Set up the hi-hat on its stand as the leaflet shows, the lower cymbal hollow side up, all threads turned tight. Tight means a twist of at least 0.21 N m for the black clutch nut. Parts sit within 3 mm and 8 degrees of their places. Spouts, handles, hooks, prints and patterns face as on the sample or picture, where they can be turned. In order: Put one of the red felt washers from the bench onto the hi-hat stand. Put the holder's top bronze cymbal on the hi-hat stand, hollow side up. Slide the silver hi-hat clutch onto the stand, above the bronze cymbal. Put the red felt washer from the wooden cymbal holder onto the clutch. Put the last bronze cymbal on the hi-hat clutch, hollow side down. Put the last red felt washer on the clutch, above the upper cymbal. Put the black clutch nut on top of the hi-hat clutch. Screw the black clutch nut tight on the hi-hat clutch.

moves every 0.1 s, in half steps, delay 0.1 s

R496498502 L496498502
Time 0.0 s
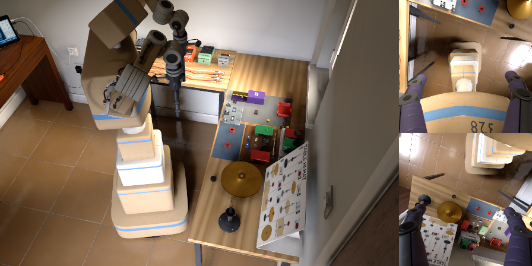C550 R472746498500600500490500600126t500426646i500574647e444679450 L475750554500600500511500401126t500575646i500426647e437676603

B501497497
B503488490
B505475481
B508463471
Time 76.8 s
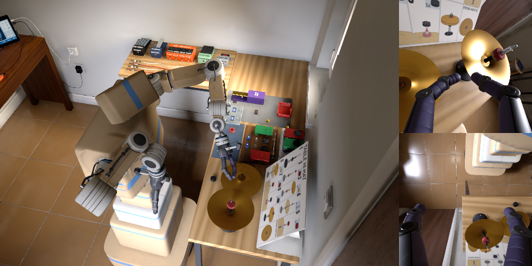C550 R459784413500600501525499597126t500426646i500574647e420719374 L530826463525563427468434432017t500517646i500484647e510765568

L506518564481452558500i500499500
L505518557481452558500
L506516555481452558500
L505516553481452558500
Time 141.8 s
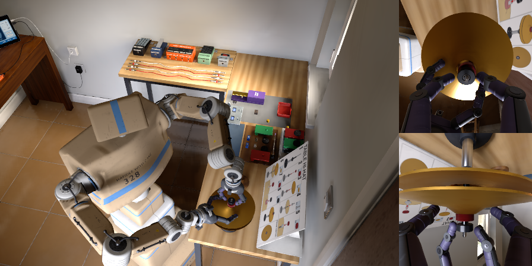C550 R522826421574545550444500583085t500449646i500550646e427776355 L526817424500600501598500478036t500527646i500474647e509738476

L502498504499388498500e500502500
L502500504499390498500e500500500
L499498503498390501500e500498500
L499498503498390501500e502502499
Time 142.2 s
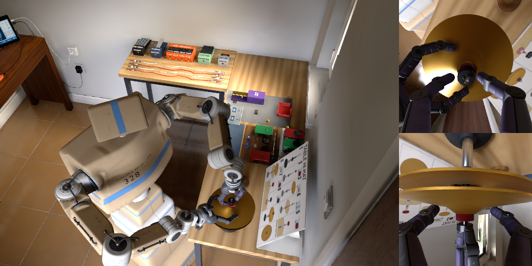C550 R522826421574545550444500583085t500449646i500550646e427776355 L526817424500600501583500556036t500527646i500474647e509738476

L500500504500390500500e502504499
L502500504500390500500e500502500
L501498502500390500500e500502500
L499498503498390501500e502502499
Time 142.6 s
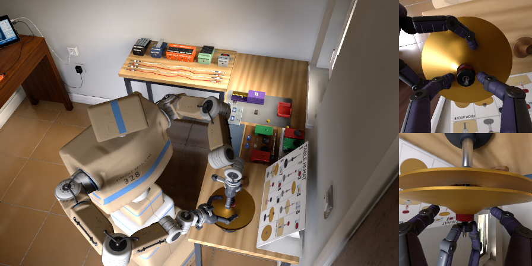C550 R522826421574545550444500583085t500449646i500550646e427776355 L526817424500600501516499599036t500527646i500474647e510738476

L499498503498390501500e503502501
L502498504499390498500e500500500
L502498504499388498500t500494500i500506500
L499498503500390500500e502506499
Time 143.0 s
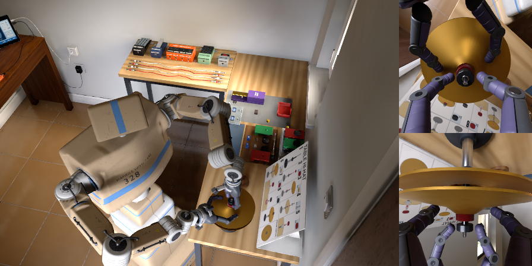C550 R522826421574545550444500583085t500449646i500550646e427776355 L526817424501600500440500580034t500526646i500475647e510739476

L499498503498414501500t500494500i500506500
L500498504500456500500t500497499i500505499
Lt500491497i500514495
Lt500486494i500523490
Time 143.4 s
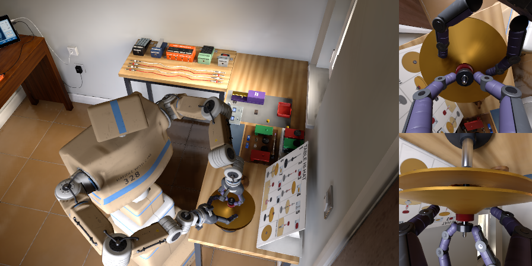C550 R522826421574545550444500583085t500449646i500550646e427776355 L526817424500600500414500551024t500520646i500479647e511739476

Lt500486494
L500500504500526500500t500485495i500524491
L502498504500570500500t500484494i500525489
L502498504500602500500t500486495i500523491
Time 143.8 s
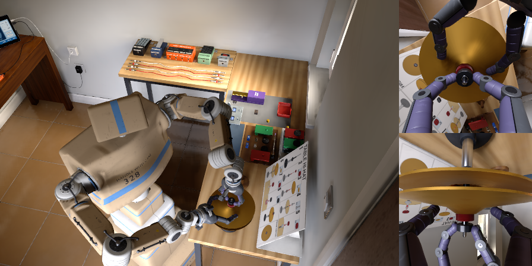C550 R522826421574545550444500583085t500449646i500550646e427776355 L526817424500600500435500576023t500519646i500480646e510739476

L502500504500612500500t500488496i500519493e486480502
L502500504500614500500t500487495i500521492
L501500502500614500500t500485494i500523491
L501500502500612500500e497500499
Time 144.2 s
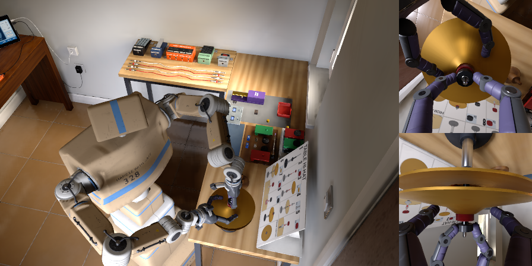C550 R522826421574545550444500583085t500449646i500550646e427776355 L526817424500600500513500599023t500520646i500481646e507734477

L501500502498614501500
L503500501498612501500i500522491e504506498
L501500502500612500500
L501500502500614500500e502506495
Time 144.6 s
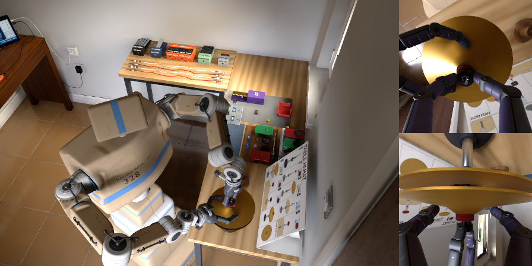C550 R522826421574545550444500583085t500449646i500550646e427776355 L526817424500600500581500558022t500519645i500480646e507735477

L501500502500616500500
L500500500500616500500e501504497
L500500500500614500500e500506496
L498500501500614500500e501504497
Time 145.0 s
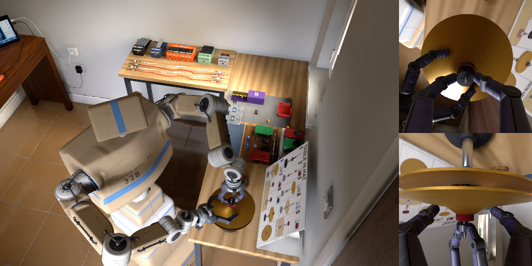C550 R522826421574545550444500583085t500449646i500550646e427776355 L527817424500600500599500489022t500519645i500480646e508735477

L498500501500614500500e501502497
L498500501501614502500
L498500501501614502500e499502498
L497500504500614500500e502504499
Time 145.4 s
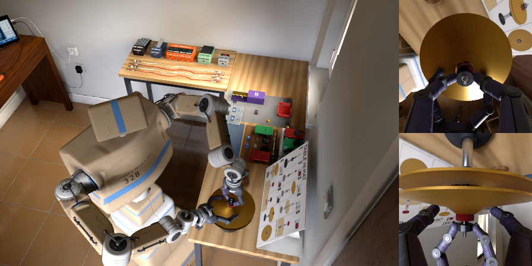C550 R522826421574545550444500583085t500449646i500550646e427776355 L527817424500600501558500419022t500519645i500480646e507734477

L497500504500614500500e503504501
L497500504501614502500e502504499
L497500504501612502500e501502497
L497500504500614500500e502502499
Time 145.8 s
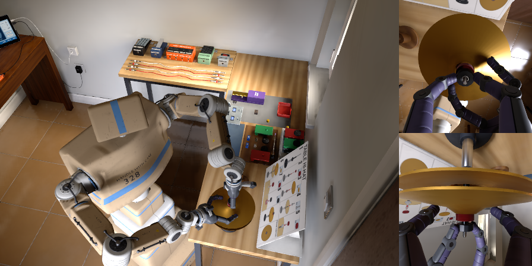C550 R522826421574545550444500583085t500449646i500550646e427775355 L527817424500600500479501402022t500519645i500480646e507735477

L498500505500616500500e500502500
L498500505501616502500e502504499
L500500504501614502500
L500500504500600500500
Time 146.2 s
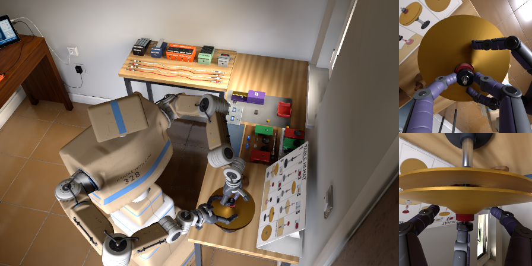C550 R522826421574545550444500583085t500449646i500550646e427775355 L527817423500600500413500450022t500519645i500481646e507734477

L500500504500584500500
L500500504500554500500t500493498i500512497
L500498504500526500500t500499500i500501500
Lt500502500i500498500
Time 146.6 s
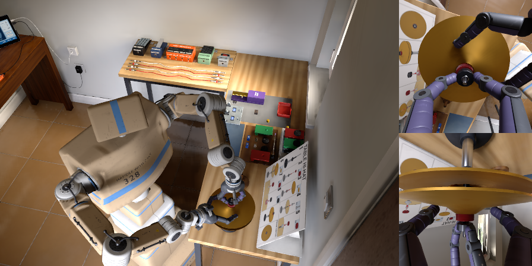C550 R522826421574545550444500583085t500449646i500550646e427776355 L526817424501600500400501491024t500520646i500480647e505732477

Lt500504500i500496500
Lt500504500i500496500
Lt500503500
Lt500502500i500498500
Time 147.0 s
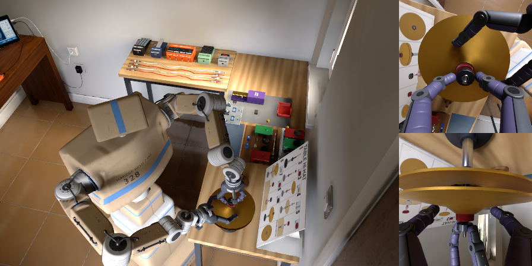C550 R522826421574545550444500583085t500449646i500550646e427776355 L526817424501600500400501491033t500525646i500475647e505732477

hold
L501500502500476500500t500501500i500499500e510514497
L501500502498432501500t500501500
L499500503498402501500
L500498504500392500500
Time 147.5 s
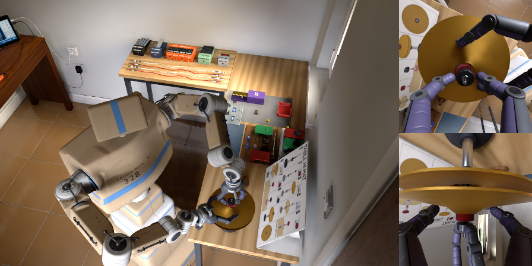C550 R522826421574545550444500583085t500449646i500550646e427776355 L526817424500600500413500451035t500526646i500475647e508735477

L500498504500392500500
L501498502500390500500
L501498502500390500500e503514492
L499500503500390500500
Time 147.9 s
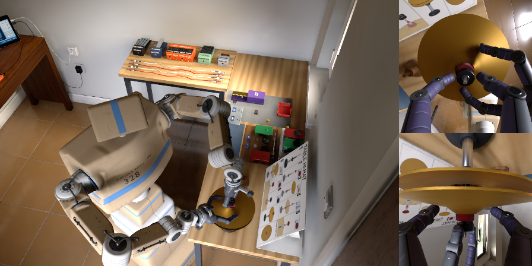C550 R522826421574545550444500583085t500449646i500550646e427776355 L527817424500600500465500406035t500526646i500475647e510738476

L499498503500390500500e501506497
L500500504500388500500e497498499
L499498503500388500500e496496500
L500498504500392500500e497500499
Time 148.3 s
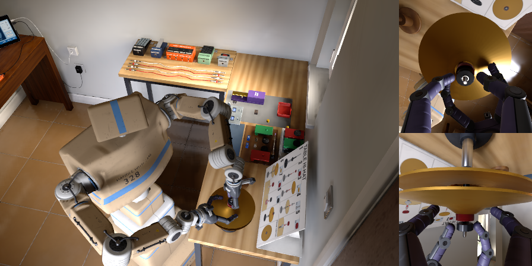C550 R522826421574545550444500583085t500449646i500550646e427776355 L526817424500600501544500410035t500526646i500474647e510738476

L501498502500392500500e499504498
L501500502500388500500e499504498
L499498503500390500500e500502500
L500498504500388500500e500502500
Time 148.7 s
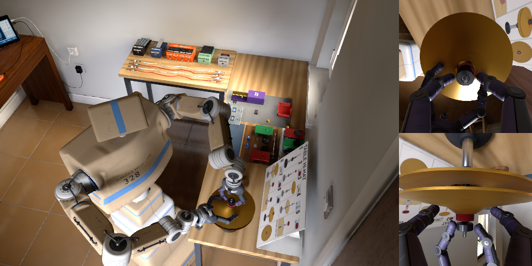C550 R522826421574545550444500583085t500449646i500550646e427776355 L526817424500600501598500478035t500526646i500474647e510739476

L500498504500388500500e502504499
L501500502500388500500e498500501
L501500502500390500500
L499498503500390500500e500502500
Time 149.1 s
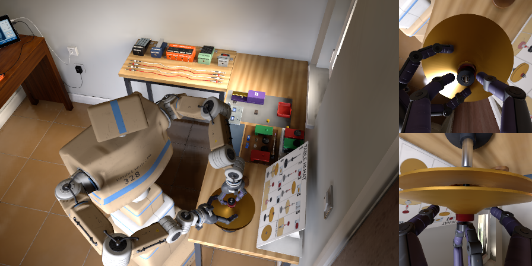C550 R522826421574545550444500583085t500449646i500550646e427776355 L527817424500600500588500547035t500526646i500474647e510739476

L500498504498390501500e501498502
L500498504499390498500e501500502
L501498502500390500500e500502500
L501498502498390501500e501502497
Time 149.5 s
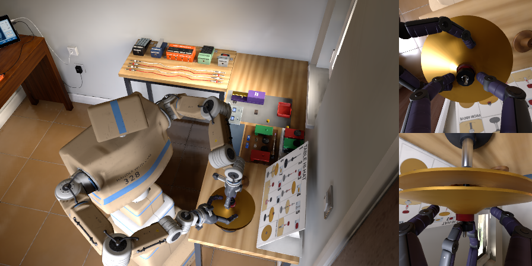C550 R522826421574545550444500583085t500449646i500550646e427776355 L526817424500600500527500596035t500526646i500474647e510739476

L500500504500390500500e500502500
L500500504500388500500e500502500
L501498502500390500500t500495500i500505500
L501498502498388501500e505510497
